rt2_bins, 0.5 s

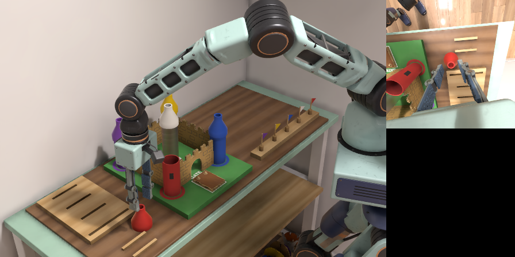R 560 236 106, 0 0 -100, 24 97 0, 44. Base. Camera 96 1203 986, 26 -80 -54, -95 -30 -2

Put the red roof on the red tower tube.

0 131 128 107 128 128 128 218 128 128 128
